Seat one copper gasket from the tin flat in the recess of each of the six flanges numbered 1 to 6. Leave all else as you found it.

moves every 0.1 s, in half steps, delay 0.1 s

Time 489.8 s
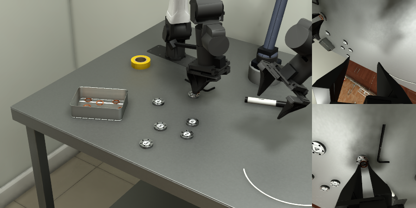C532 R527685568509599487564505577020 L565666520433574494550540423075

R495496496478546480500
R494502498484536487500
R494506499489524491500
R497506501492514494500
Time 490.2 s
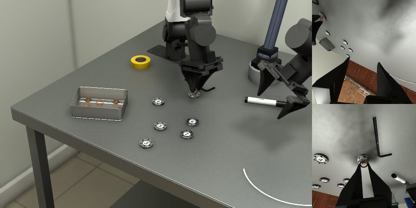C532 R526684567514595472582505557020 L565666520433574494550540423075

hold
hold
hold
R502504501503500499500
R505508504
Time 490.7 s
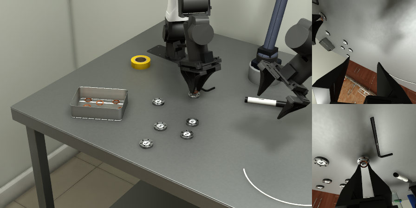C532 R526685568514594469584505554020 L565666520433574494550540423075

R505512504
R503512503
R502510501
hold
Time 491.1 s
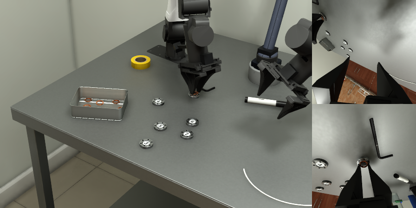C532 R526686568514594470584504554020 L565666520433574494550540423075

hold
R498504504
R495502507498498499500
R493500510500498500500
R491502516
hold
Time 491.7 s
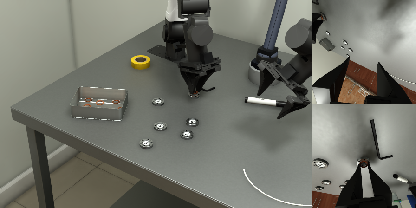C532 R526686568514594469584505554020 L565666520433574494550540423075

hold
hold
R499506506
R499508506
hold
R497504507
R497504507
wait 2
R498494504500500500500
R501486498498500499500
R504490495497500497500
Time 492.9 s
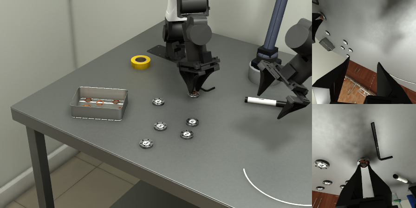C532 R525686569514594469584505554020 L565666520433574494550540423075

R508498492
R509504495
R503510497499502497500
R504514502
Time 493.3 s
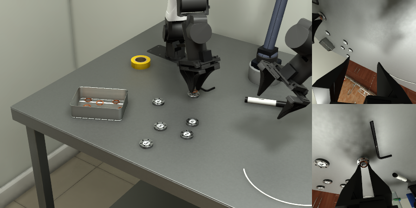C532 R526685569515594468584505554020 L565666520433574494550540423075

R503514503
R501510503
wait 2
R497508503500500500500
R491506505499498502500
R491506511
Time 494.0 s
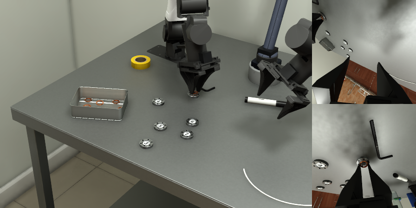C532 R526686568516593467584504553020 L565666520433574494550540423075

R491506516
R493506512502500501500
R496506509
hold
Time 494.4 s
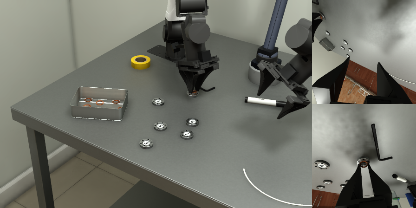C532 R525686570516593467584505554020 L565666520433574494550540423075

hold
R497508507504502500500
R498510510
R498508510
R497504512503500499500
hold
R497504512
hold
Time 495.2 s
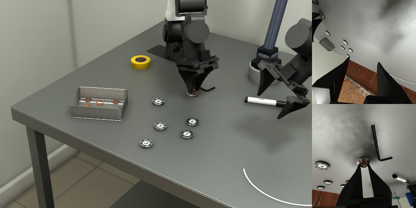C532 R525686570516593467584505554020 L565666520433574494550540423075

hold
R495506511
R494506513502500501510
R494506513504500502508
hold
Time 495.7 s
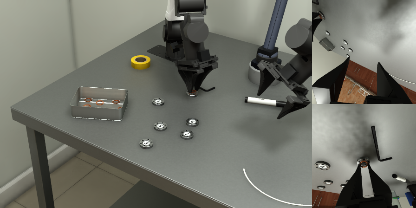C532 R525686570516593466584505554029 L565666520433574494550540423075

hold
R498504504
R505498493
R512490483502502501491
R511490481
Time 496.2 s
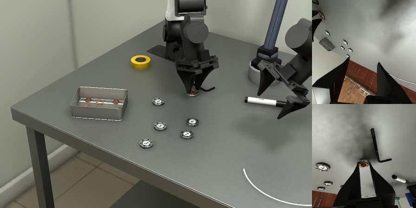C532 R525686571516593468584504554028 L565666520433574494550540423075

R507492488500500500495
hold
R503500499
R500504500
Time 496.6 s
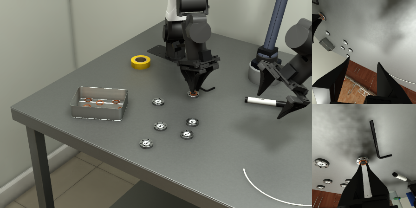C532 R526685569516593468584504554014 L565666520433574494550540423075

R497506503498500499500
R494510508
R492514514
hold
hold
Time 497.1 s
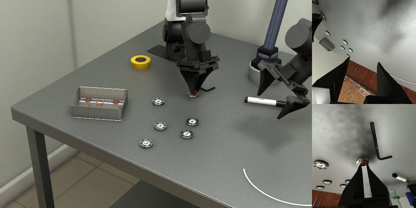C532 R526686569517593466584504554014 L565666520433574494550540423075

R493506510
R489482504502502501500
R479458498500506500500
R446446488502516501500
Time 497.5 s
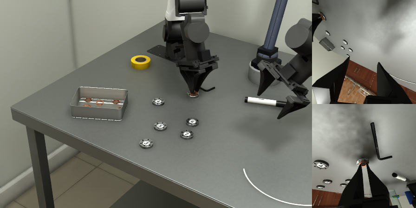C532 R525686569517593466584504554014 L565666520433574494550540423075

R411450479504526502514
R381460477504534502500
R371472481506536502500
R366480483507536503500
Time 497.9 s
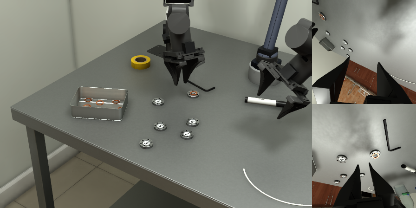C532 R512678567512593466591504542028 L565666520433574494550540423075

R365484485508538501500
R364486483506538501500
R364488483506540501500
R365492481506540501500
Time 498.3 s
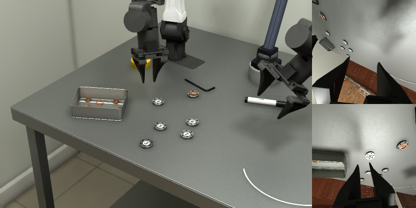C532 R489674564503595468598505521028 L565666520433574494550540423075

R366498482506540501500
R381506483507536499500
R401512488507530499500
R428516491504522500500
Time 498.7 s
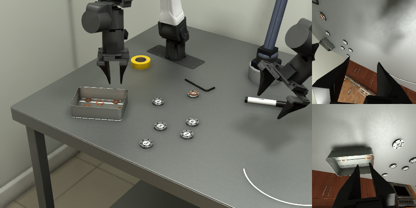C532 R466674560495596471600505499028 L565666520433574494550540423075

R453516493502514501500
R475512498
R488506497500504500500
hold
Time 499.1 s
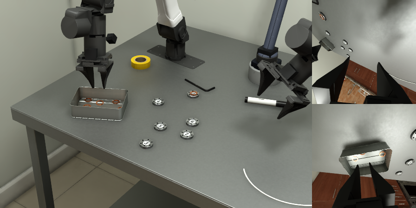C532 R457676558493596473599505489028 L565666520433574494550540423075

hold
R497524501
R501546503502502501500
R501562507503502499500
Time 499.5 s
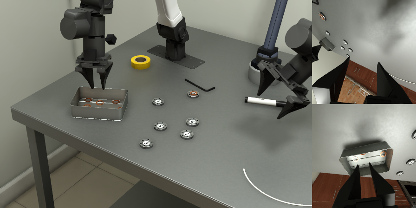C532 R457677558492596473599505489028 L565666520433574494550540423075

R501562509
R502550505
R501536503
R502524501
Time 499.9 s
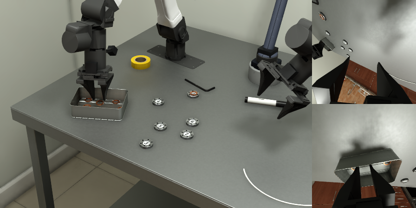C532 R457686559493596474599504488028 L565666520433574494550540423075

R499516502
hold
R501510503500500500491
hold
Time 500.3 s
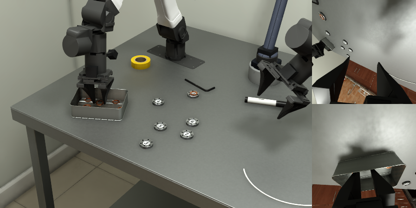C532 R457689559492596473599505488028 L565666520433574494550540423075

hold
R501510503503500499500
R501510503
R501510503503500499491
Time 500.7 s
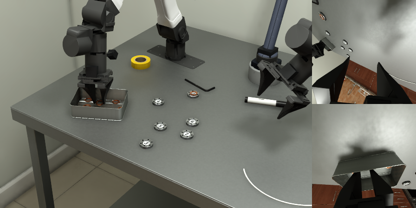C532 R457689558492596473599505489021 L565666520433574494550540423075

hold
hold
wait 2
R505476498500502500500
R515442491500504500500
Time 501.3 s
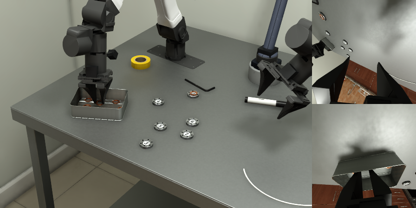C532 R457688558492596473599505489020 L565666520433574494550540423075

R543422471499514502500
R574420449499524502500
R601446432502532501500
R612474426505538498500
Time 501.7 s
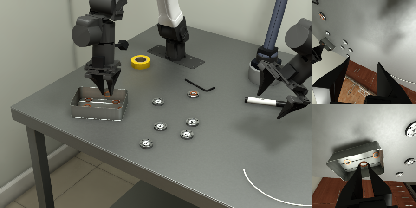C532 R466678553490596475598505479020 L565666520433574494550540423075

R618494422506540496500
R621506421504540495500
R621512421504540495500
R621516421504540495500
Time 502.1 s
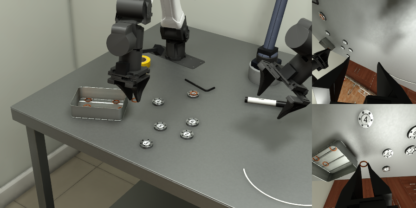C532 R486676540487597480590503457020 L565666520433574494550540423075

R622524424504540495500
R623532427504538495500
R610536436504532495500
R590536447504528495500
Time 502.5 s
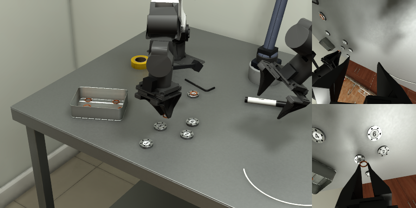C532 R507680526486598485578501437020 L565666520433574494550540423075

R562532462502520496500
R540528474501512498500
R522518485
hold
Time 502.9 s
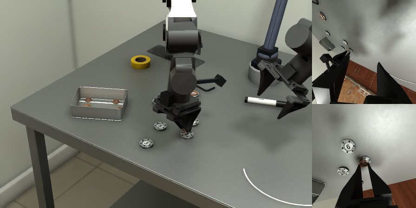C532 R517685520486598487570500429020 L565666520433574494550540423075

hold
R500504500
hold
R502502501
R500494500498492504500
R500484500492480508500
R501480498486468512500
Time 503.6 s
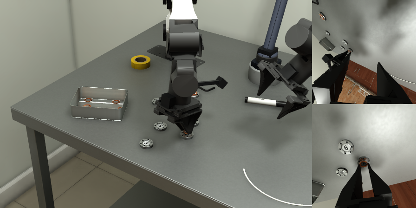C532 R518685519486598486571500429020 L565666520433574494550540423075

R502480496483456514500
R502484494480450515500
R501490492478448515500
R502494494477448512500
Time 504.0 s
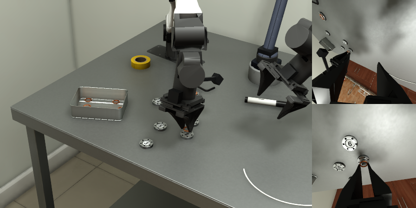C532 R518683519483595475585501448020 L565666520433574494550540423075

R504498495476450509500
R499500497477454508500
R494502498480462507500
R498502499485472504500
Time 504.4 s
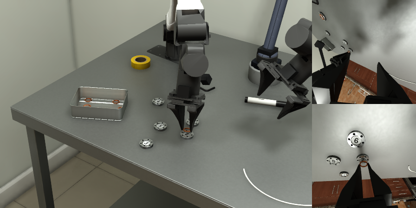C532 R517683518488590458597501474020 L565666520433574494550540423075

R498504499490480502500
R498502499
hold
hold
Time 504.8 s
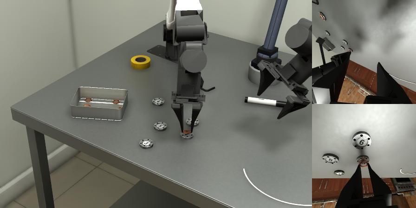C532 R518684518492587451599502488020 L565666520433574494550540423075

hold
R497506501
R497514501500500500500
R497514501
R496512498
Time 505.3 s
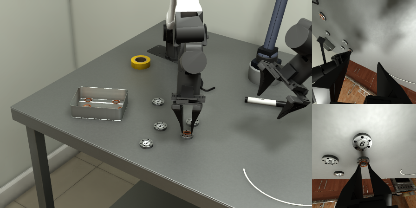C532 R518685518492587451599502488020 L565666520433574494550540423075

hold
R497512501
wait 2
R498506506
R499500508501500498500
R497500512
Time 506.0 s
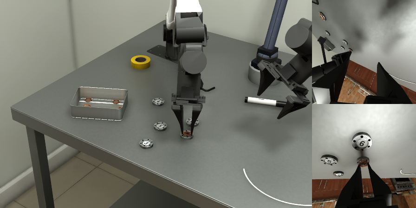C532 R518685518492586450599502488020 L565666520433574494550540423075

R501500513
R501500513500500500500
hold
hold
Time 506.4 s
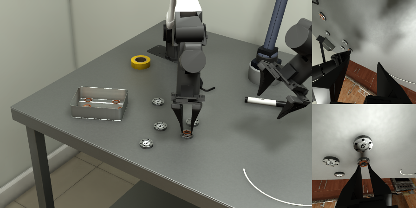C532 R518685519493586450599502488020 L565666520433574494550540423075

hold
R500500504
R501500507500500500510
R499502508500500500508
R498502506
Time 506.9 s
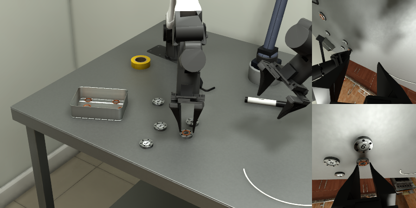C532 R518685520493586450599502488030 L565666520433574494550540423075

R498498495504500502500
R497494486503500503491
R498494484503500503500
R498498490501500503495
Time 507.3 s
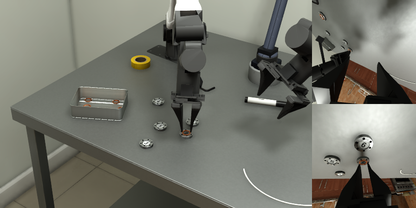C532 R517685518492587451599503488019 L565666520433574494550540423075

hold
hold
R501504503500500500500
R505506504
R504510511
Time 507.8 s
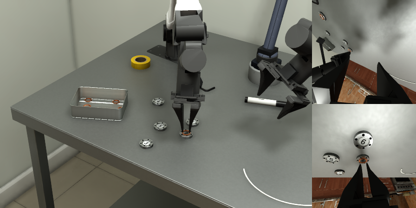C532 R518684518491586450599503488014 L565666520433574494550540423075

R506512516500500500500
hold
R503508512
hold
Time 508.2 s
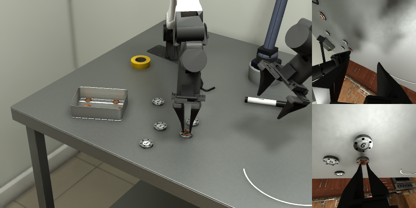C532 R518685519491586449599503488014 L565666520433574494550540423075

hold
R504478515504496500500
R509452525507492499500
R516446564516486498500
R522458601524480500514
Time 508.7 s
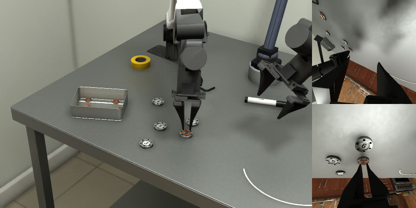C532 R518683521492587451599503490014 L565666520433574494550540423075

R523474630530474500500
R521490644537472501500
R518504649539472501500
R515512646538472503500
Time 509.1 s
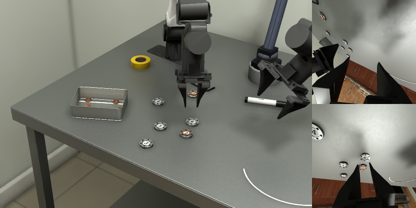C532 R522677540498594465600503504028 L565666520433574494550540423075

R516516631533474503500
R515520611526478505500
R512524577518486503500
R508526547510490502500
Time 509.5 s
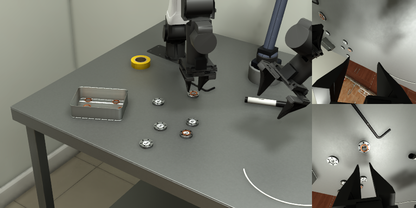C532 R525680563500599485598503520028 L565666520433574494550540423075

R503520523
hold
hold
hold
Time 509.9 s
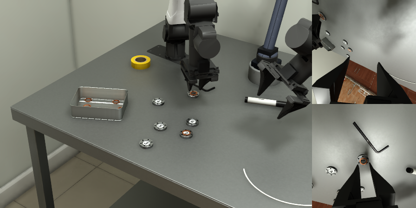C532 R526684568499599490597503523028 L565666520433574494550540423075

R499512502500500500500
R497526503502500501500
R499528502502500501500
R500522500
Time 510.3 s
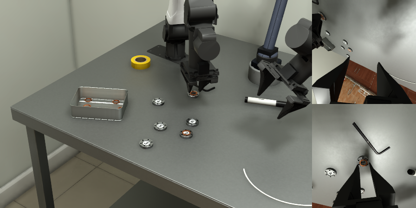C532 R525686569499600490597503523028 L565666520433574494550540423075

hold
R499510502499500502491
hold
R497510501502500501491
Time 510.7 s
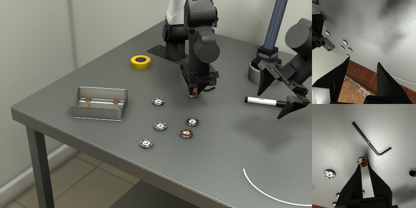C532 R525687569499599490597503523021 L565666520433574494550540423075

R497510501502500501500
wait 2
R497494501490500498500
R498480499480502496500
R498476499468500493500
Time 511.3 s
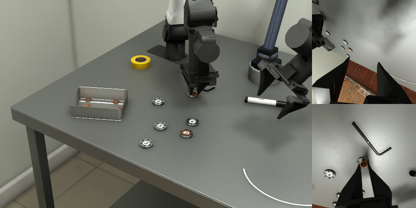C532 R525687568499599489597503523020 L565666520433574494550540423075

R500480496465500491500
R499494497468500493500
R501502498476500494500
R500506500486500496500
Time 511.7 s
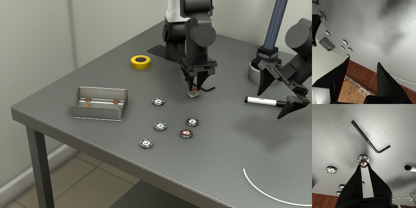C532 R525684568503596471598503522020 L565666520433574494550540423075

hold
hold
hold
R500502500503500503500
R500506500507500505500
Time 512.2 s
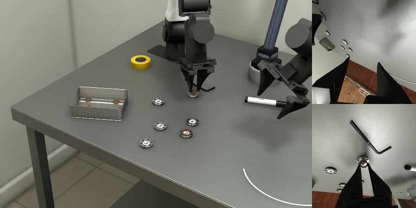C532 R525685568504594466598503521020 L565666520433574494550540423075

R500512500507500505500
R500514500
hold
hold
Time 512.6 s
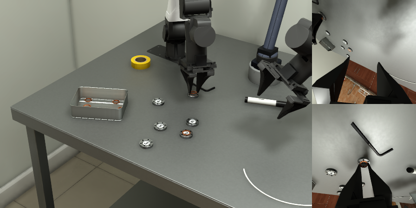C532 R525686569502595469598505522020 L565666520433574494550540423075

R501496498
R501486498498500499500
R502488494
R502494490497498501500
R501506494
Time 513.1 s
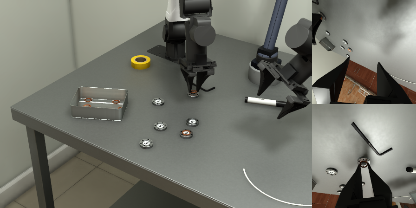C532 R525685569502595469598505521020 L565666520433574494550540423075

R498514499499500502500
R501514503
R498510504502500501500
hold
